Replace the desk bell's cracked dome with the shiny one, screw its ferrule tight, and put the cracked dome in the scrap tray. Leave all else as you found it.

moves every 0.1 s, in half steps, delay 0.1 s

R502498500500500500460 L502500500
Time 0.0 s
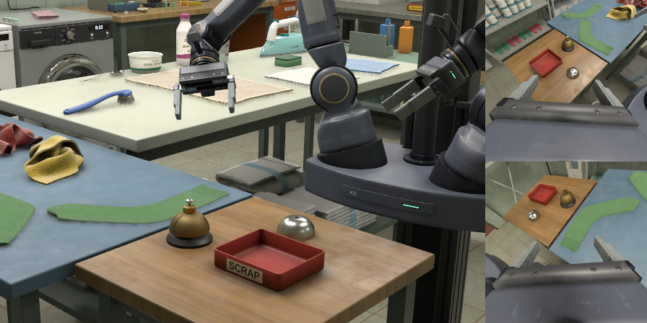C517 R481606671503558419402516507110e534516719 L568584594421561493500511599110e675520640

R500500490504500500460
R501504472508498502460
R500510444518498503460
R501516416528496503460
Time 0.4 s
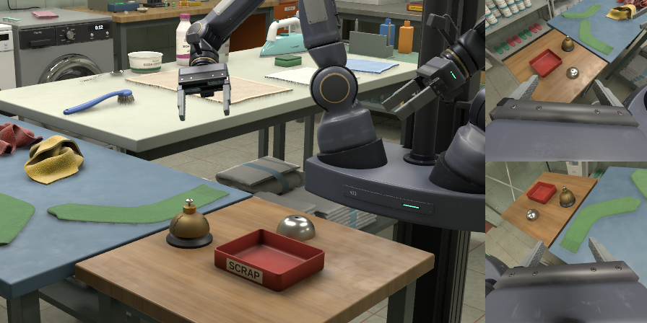C517 R480607665504564423401515508075e535516719 L568584594421561493500511599110e675520640

R499516400532494505471
R498518396534494505500
R496516396534496505500
R498514394534496505500
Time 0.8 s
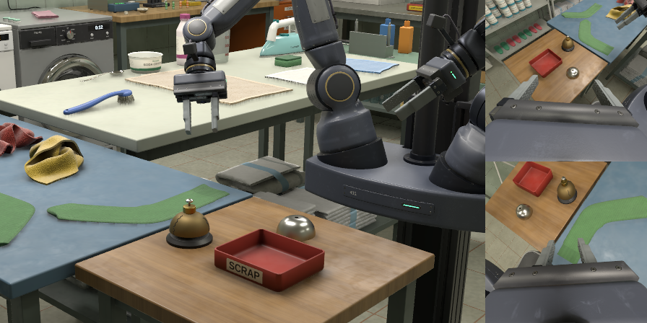C517 R479611644505581441401511506046e526518718 L568584594421561493500511599110e675520640

R498514394534496505500
R497516398532496505500
R498516396532498505500
R497516398530498505500
